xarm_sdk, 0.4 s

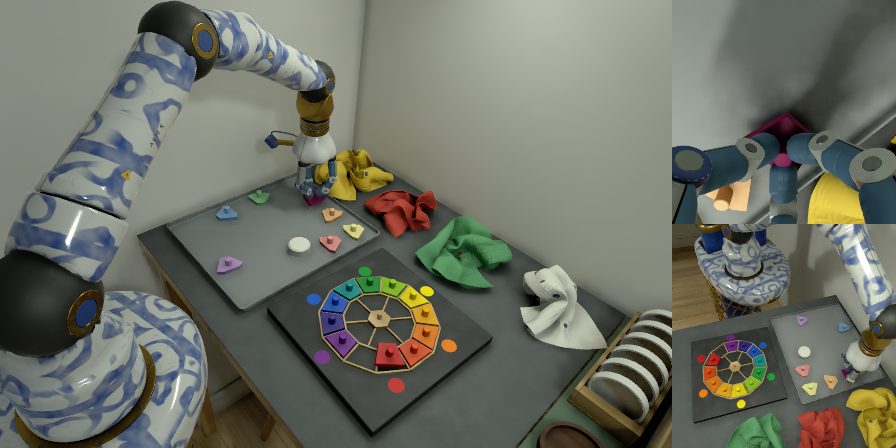R 638 67 37, 1 0 -100, 100 -3 1, 7, tips 0 -12 146, 10 5 146, -10 6 146. Base. Camera -47 -406 611, 67 40 -62, 55 -83 6
arm.set_servo_cartesian([637.8, 66.8, 37.2, 179.5, 0.1, 88.3])
arm.set_gripper_position(43)
arm.move_thumb(0.0, -12.1, 146.1)
arm.move_index(9.5, 5.3, 146.4)
arm.move_middle(-10.4, 5.6, 146.1)
base.move(0.0, 0.0, 0.0)

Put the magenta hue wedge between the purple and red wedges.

arm.set_servo_cartesian([594.5, 21.0, 72.5, 179.3, 0.1, 77.3])
arm.set_gripper_position(0)
arm.move_thumb(0.0, -5.8, 143.1)
arm.move_index(2.0, 1.4, 142.5)
arm.move_middle(-3.6, 1.7, 142.4)
base.move(0.1, 0.1, 0.0)
